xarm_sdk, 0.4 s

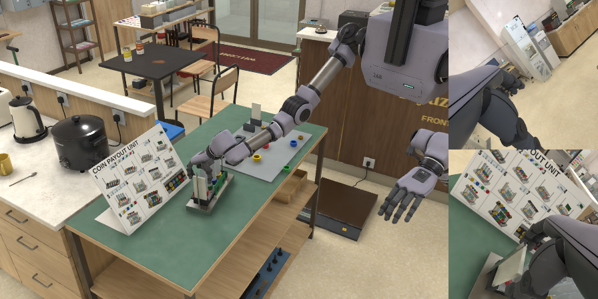R 652 -411 163, 0 -1 -100, 37 -93 1, 68, tips 15 5 124, 24 89 125, 5 88 125, -11 40 66, -27 38 59. L 470 293 367, 34 -3 -94, -94 -3 -33, 96, tips 15 12 123, 26 -105 124, 5 -106 125, -16 -106 122, -40 -102 103. Base. Camera 1349 686 1116, -51 -68 -53, -79 61 -3
right.set_servo_cartesian([652.1, -411.1, 163.1, 179.2, 0.2, 21.9])
right.set_gripper_position(604)
right.move_thumb(14.9, 5.3, 124.2)
right.move_index(24.3, 89.0, 125.5)
right.move_middle(5.0, 88.0, 125.2)
right.move_ring(-11.3, 40.0, 65.8)
right.move_little(-27.1, 38.0, 59.3)
left.set_servo_cartesian([470.4, 293.5, 367.0, -160.4, -2.4, -89.2])
left.set_gripper_position(850)
left.move_thumb(15.0, 12.0, 123.1)
left.move_index(25.9, -105.4, 124.4)
left.move_middle(5.0, -106.2, 125.3)
left.move_ring(-16.1, -106.3, 121.7)
left.move_little(-39.7, -102.0, 103.2)
base.move(0.0, 0.0, 0.0)

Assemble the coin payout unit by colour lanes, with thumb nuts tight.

right.set_servo_cartesian([635.3, -422.8, 214.5, 179.6, -0.8, 23.9])
right.set_gripper_position(606)
right.move_thumb(15.1, 5.4, 124.2)
right.move_index(24.6, 89.2, 125.5)
right.move_middle(5.0, 88.0, 125.7)
right.move_ring(-11.4, 40.0, 65.9)
right.move_little(-27.4, 38.0, 59.4)
base.move(-0.1, -0.1, 0.0)
